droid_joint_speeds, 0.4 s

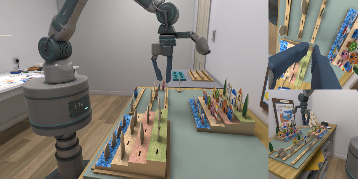R joints -4 35 91 0 54 79, 625 44 170, 0 -1 -100, 96 27 0, 15. Torso joints 170. Base. Camera 822 -616 335, -45 85 -29, 89 46 -3

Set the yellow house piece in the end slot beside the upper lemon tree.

[-0.39, 0.01, 0.08, 0.00, -0.09, 0.39, 0.84, 0.000, 0.000, 0.000, 0.000]
